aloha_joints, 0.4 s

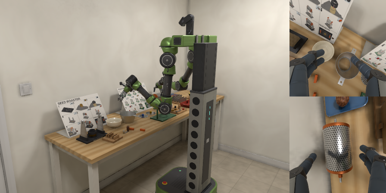R joints 25 29 66 15 -36 144, 727 -523 904, 31 -30 -90, -95 -1 -32, 110, tips 0 -64 146, 12 63 147, -12 63 147. L joints 28 -4 137 49 -96 97, 492 322 1051, 56 13 -82, 39 -91 12, 66, tips 0 42 145, 12 -41 147, -12 -41 146. Torso joints 654. Base. Camera -935 1707 1560, 62 -74 -24, -77 -64 0
[0.490, -0.063, 2.386, 0.853, -1.668, 1.688, 0.52, 0.000, 0.042, 0.145, 0.012, -0.041, 0.147, -0.012, -0.041, 0.146, 0.433, 0.514, 1.156, 0.259, -0.629, 2.509, 0.87, 0.000, -0.064, 0.146, 0.012, 0.063, 0.147, -0.012, 0.063, 0.147, 0.654, 0.000, 0.000, 0.000]

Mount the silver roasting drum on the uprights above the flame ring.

[0.490, -0.063, 2.386, 0.853, -1.668, 1.688, 0.52, 0.000, 0.042, 0.145, 0.012, -0.041, 0.147, -0.012, -0.041, 0.146, 0.444, 0.591, 0.910, 0.372, -0.472, 2.380, 0.74, 0.000, -0.056, 0.148, 0.012, 0.058, 0.149, -0.012, 0.057, 0.149, 0.654, 0.000, 0.000, 0.000]
